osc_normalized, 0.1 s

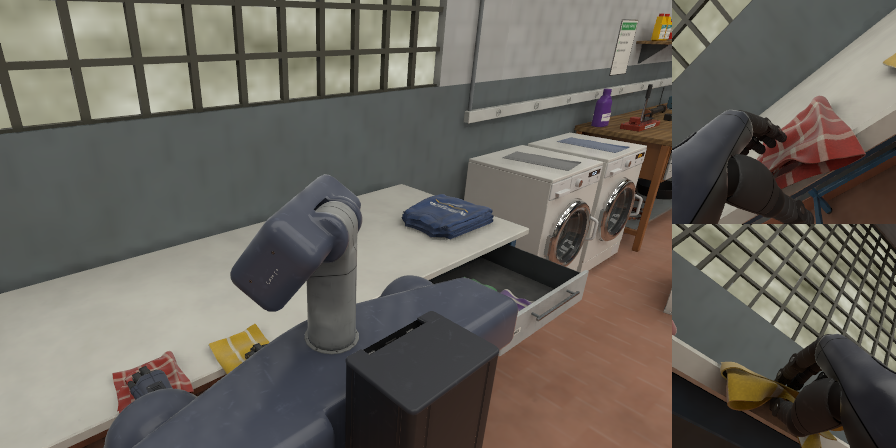R 547 -144 803, 95 -2 -31, 31 -1 95, 3, tips 16 39 123, 22 57 125, 4 56 125, -13 52 123, -27 53 109. L 574 97 804, 58 -1 -81, -81 2 -58, 82, tips 15 0 126, 21 -96 126, 4 -98 125, -13 -97 122, -28 -97 106. Base. Camera -338 300 1611, 71 -58 -40, -64 -77 0

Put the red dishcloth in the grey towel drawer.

[0.000, 0.000, 0.000, 0.000, 0.000, 0.000, 1.00, 0.000, 0.000, 0.000, 0.000, 0.000, 0.000, 0.000, 0.000, 0.000, 0.000, 0.000, 0.000, 0.000, 0.000, 0.000, 0.011, -0.002, -0.020, -0.012, -0.028, 0.000, -0.67, 0.001, -0.024, -0.004, 0.000, 0.008, -0.001, 0.000, 0.009, 0.000, 0.000, 0.014, 0.000, 0.000, 0.017, 0.009, 0.000, 0.000, 0.000]
